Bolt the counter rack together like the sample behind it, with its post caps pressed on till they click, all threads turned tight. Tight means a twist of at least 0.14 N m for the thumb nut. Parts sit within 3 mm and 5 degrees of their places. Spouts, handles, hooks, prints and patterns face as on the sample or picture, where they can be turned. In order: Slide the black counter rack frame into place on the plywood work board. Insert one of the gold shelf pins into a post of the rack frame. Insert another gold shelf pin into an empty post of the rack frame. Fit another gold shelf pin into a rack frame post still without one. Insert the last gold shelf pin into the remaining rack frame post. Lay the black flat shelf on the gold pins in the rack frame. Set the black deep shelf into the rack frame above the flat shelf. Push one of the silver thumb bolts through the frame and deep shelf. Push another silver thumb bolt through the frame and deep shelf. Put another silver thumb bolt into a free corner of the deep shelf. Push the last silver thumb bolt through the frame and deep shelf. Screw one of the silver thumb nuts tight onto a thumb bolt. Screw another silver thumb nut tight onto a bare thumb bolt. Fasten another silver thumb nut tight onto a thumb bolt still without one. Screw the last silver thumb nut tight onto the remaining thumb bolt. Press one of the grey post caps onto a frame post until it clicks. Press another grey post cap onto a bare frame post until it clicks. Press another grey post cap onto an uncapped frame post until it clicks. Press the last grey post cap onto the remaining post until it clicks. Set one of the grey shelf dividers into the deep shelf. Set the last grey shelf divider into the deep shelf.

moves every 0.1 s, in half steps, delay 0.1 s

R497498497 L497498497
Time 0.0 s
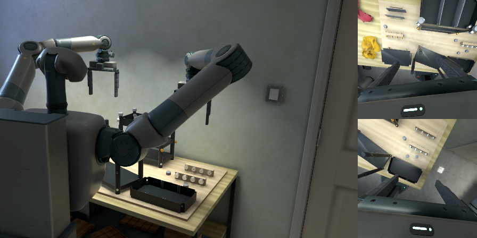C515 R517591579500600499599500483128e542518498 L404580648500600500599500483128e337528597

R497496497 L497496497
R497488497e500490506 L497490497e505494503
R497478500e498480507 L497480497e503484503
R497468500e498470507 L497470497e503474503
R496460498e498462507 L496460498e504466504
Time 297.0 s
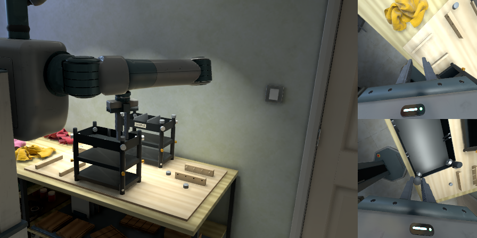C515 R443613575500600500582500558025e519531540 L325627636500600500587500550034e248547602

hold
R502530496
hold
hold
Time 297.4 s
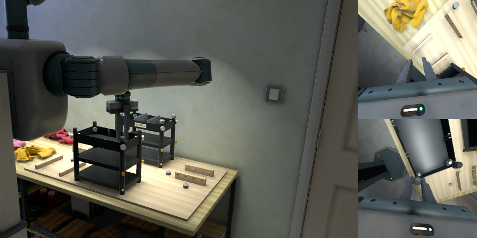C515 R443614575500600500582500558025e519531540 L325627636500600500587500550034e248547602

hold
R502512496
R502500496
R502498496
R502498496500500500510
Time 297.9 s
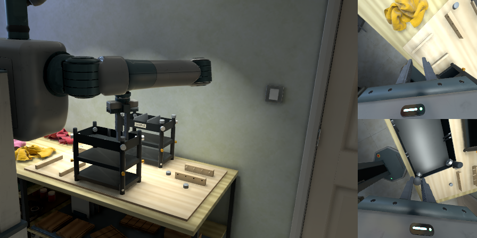C515 R443614575499600500582501558025e519531540 L325627636500600500587500550034e248547602

hold
hold
hold
R500496497
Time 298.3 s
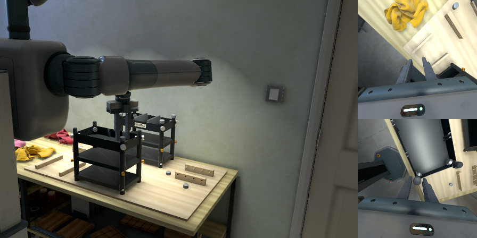C515 R443614575500600500582500558035e519531540 L325627636500600500587500550034e248547602

R500486497
R503476497
R515468492
R533468486
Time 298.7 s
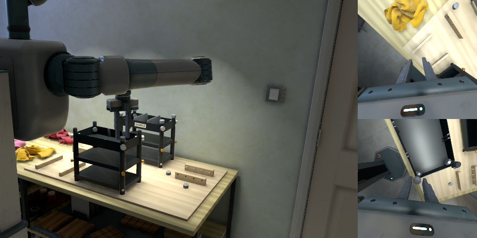C515 R443611575500600500582501558035e519530540 L325627636500600500587500550034e248547602

R569480484e536482438
R600500486e550494415
R625528495
R634552509
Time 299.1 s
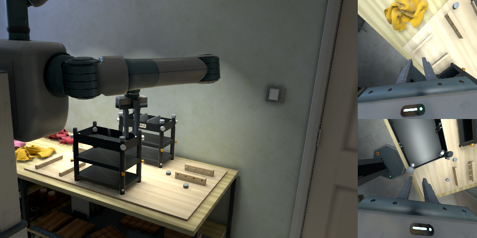C515 R455609573499600500582501558035e525527530 L325627636500600500587500550034e248547602

R632580527
R622594543501500499503
R612604553
R603610558e497550503
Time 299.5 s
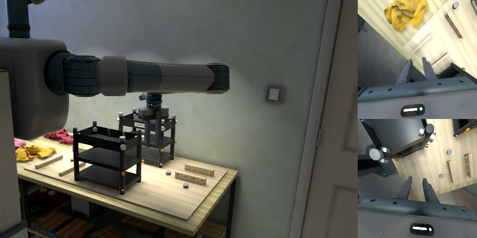C515 R478623579499600499582501558038e532534517 L326627636500600500587500550034e248546602

R599614559
R596616559
R596618556
R597622548
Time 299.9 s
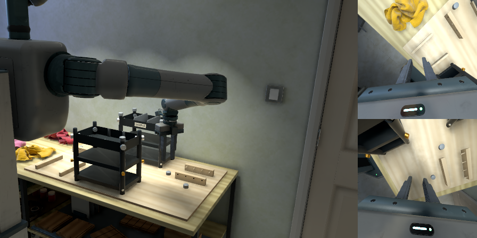C515 R495643590499600499582502558038e531543518 L325627636500600500587500550034e248547602

R596620538e474564531
R591616529
R571596519
R549574510
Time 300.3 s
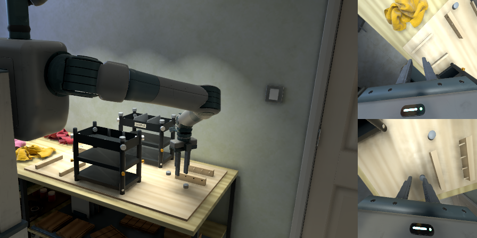C515 R512664596499600499582502558038e527554523 L325627636500600500587500550034e248547602

R524542506
R508520500
hold
hold
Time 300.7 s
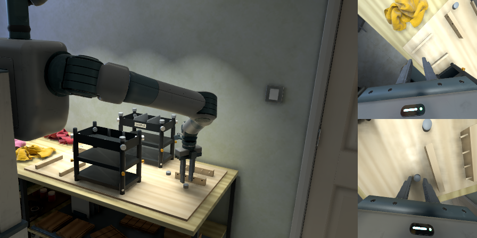C515 R517672597499600500582501558038e524560525 L325627636500600500587500550034e248547602

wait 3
R500498500
hold
hold
R499498499
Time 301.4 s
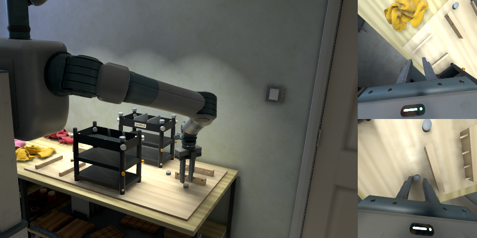C515 R517672598500600500582500558038e524561525 L325627636500600500587500550034e248547602

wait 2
R500514497
R499528496
R499538496
R497534497
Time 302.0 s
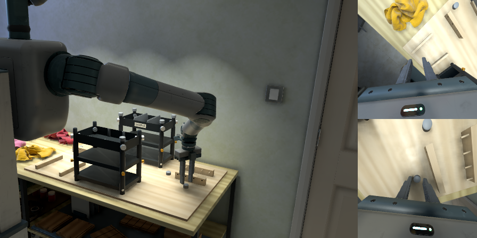C515 R517674598499600500582501558038e523562525 L325627636500600500587500550034e248547602

R500522497500502500500
R500510497500502500462
hold
hold
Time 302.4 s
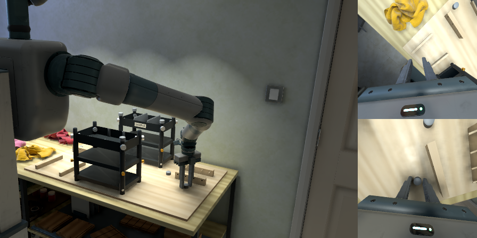C515 R516679597499600499582501557026e522565526 L325627636500600500587500550034e248547602

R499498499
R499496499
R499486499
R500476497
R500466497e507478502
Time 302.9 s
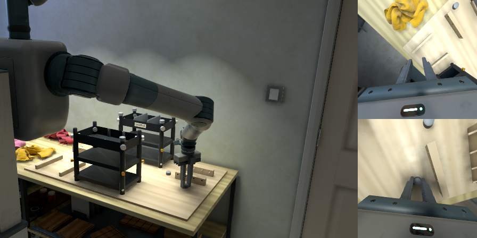C515 R516679597500600500582501557025e522565526 L325627636500600500587500550034e248547602

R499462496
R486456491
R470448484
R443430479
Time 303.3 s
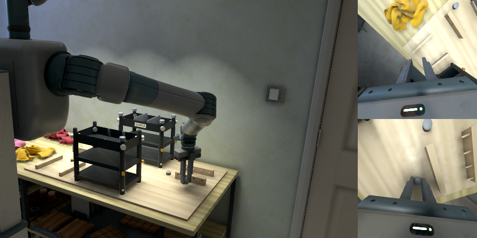C515 R516672597500600500582500557026e524560525 L325627636500600500587500550034e248547602

R422410479
R406396482e514442498
R400390490
R399388502
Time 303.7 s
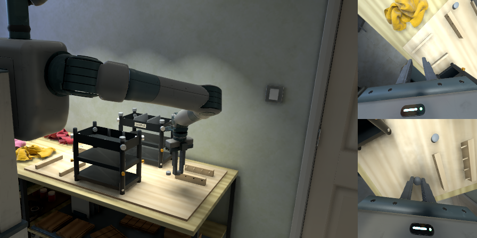C515 R504658594500600500582500557025e528552521 L325627636500600500587500550034e248547602

R400386512
R401384522
R402384526e476446557
R403384530e471442561
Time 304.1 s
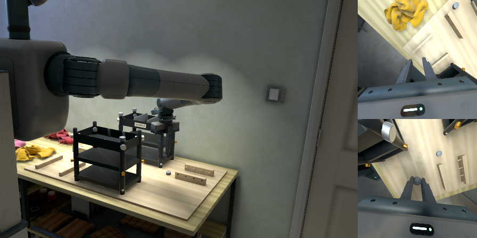C515 R486638596500600500582500557025e527543526 L325627636500600500587500550034e248547602

R408384535e464438567
R412388536
R414396536
R428420530
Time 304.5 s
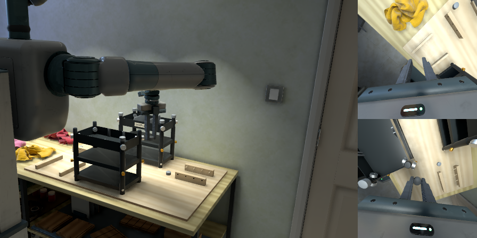C515 R470618602500600500582500557025e521532537 L325627636500600500587500550034e248547602

R442446522
R461478513
R478502506
R490510501
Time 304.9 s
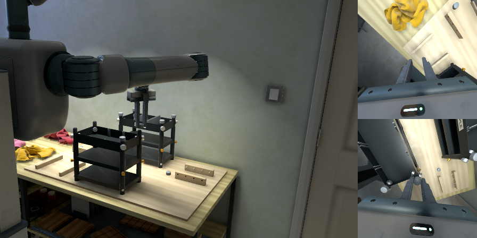C515 R458607606500600500582500557025e515527545 L325627636500600500587500550034e248547602

hold
R500502497
hold
hold
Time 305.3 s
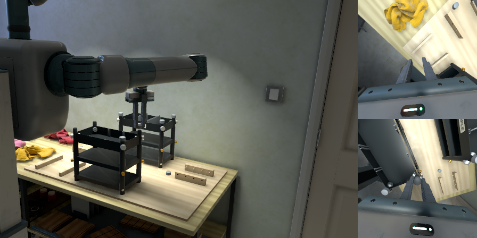C515 R457609607499600500582501557025e514528546 L325627636500600500587500550034e248547602

hold
hold
R502498496
R503498495
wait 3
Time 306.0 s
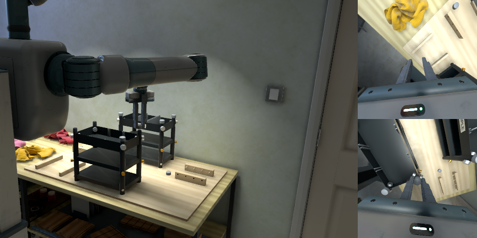C515 R457609607499600500582501557025e515528545 L325627636500600500587500550034e248547602

R501504499
R503510500
R501516499500498500500
R501518499
R500518497
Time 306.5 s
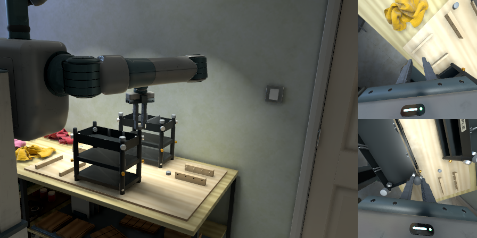C515 R457610607499600500582501557025e515529545 L325627636500600500587500550034e248547602

R500518497
R500520497
R500520497
R502522496
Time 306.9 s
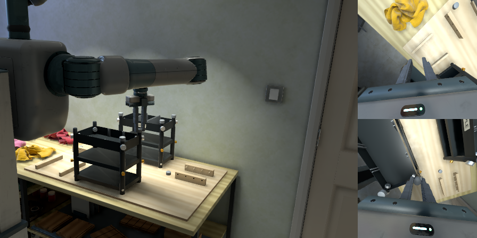C515 R457614607500600500582501558025e514531546 L325627636500600500587500550034e248547602

R502526496e497510505
R502528496
hold
hold
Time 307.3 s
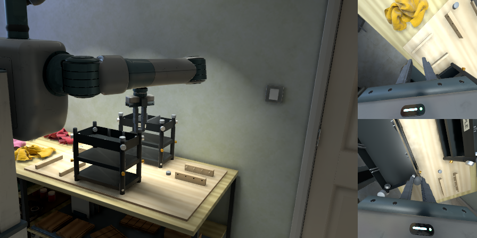C515 R457614607500600500582500558025e514530546 L325627635500600500587500550034e248547602

R502514496
R502500496
R502496496
R502496496500500500510
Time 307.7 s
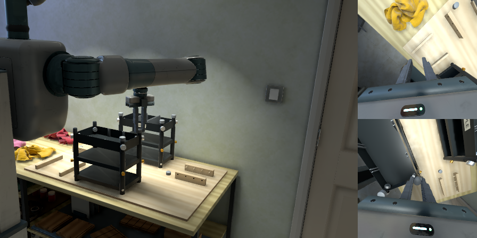C515 R457614607500600500582501558025e514530546 L325627636500600500587500550034e248547602

hold
hold
R499498496
R500496497
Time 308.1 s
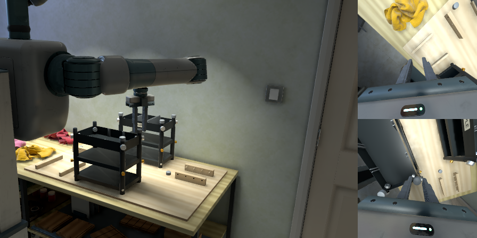C515 R457614607500600499582501558035e514530546 L325627636500600500587500550034e248547602

R500488497
R500476497
R500470497
R502470496
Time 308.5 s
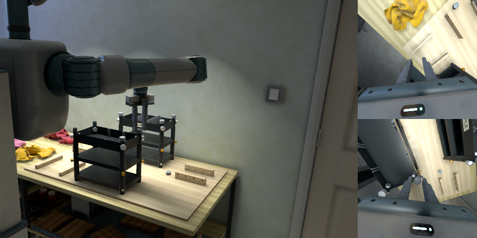C515 R457612607500600500582501558035e514529546 L325627636500600500587500550034e248547602

R502480496
hold
hold
R500498497500500500472
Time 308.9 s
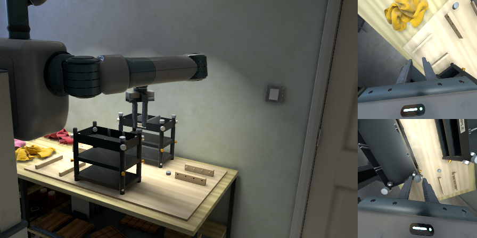C515 R457608607500600500582501558035e515527545 L325627636500600500587500550034e248547602

hold
R500498497
hold
hold
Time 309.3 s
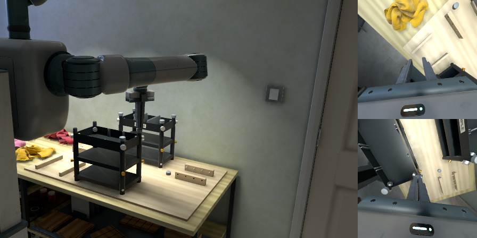C515 R457608607500600499582501558004e515527545 L325627636500600500587500550034e248547602

R500506497
R500516497
R502522496
R503522497
R503522497
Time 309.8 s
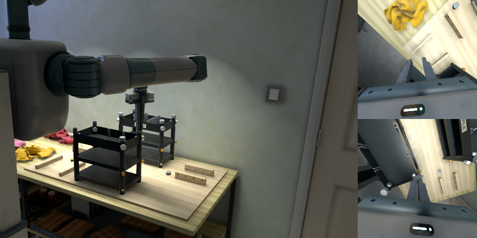C515 R457610607500600499582501558004e514528546 L325627636500600500587500550034e248547602

R503530497
hold
hold
hold
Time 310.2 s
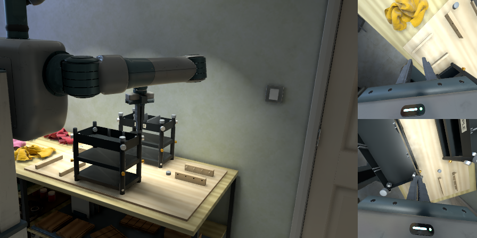C515 R457611607500600500582500558004e514529546 L325627635500600500587500550034e248547602

R503518497
R503502497
R503482497
R504464499e503474495
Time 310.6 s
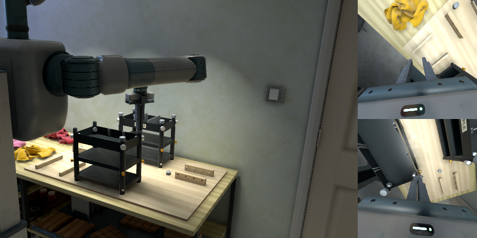C515 R457610607500600499582501558004e514529546 L325627636500600500587500550034e249547602

R514458501504500502500
R531468507505500503500
R558494523508500506500
R583518544511500506500
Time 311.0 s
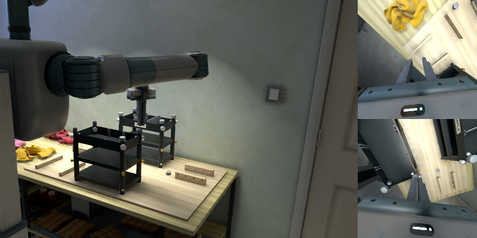C515 R459605608499600501582501558004e516525544 L325627636500600500587500550034e248547602

R596552559512500508500
R596578567512502508500e508558490
R584602564512502508500e502566496
R575618556514500506533e494578503
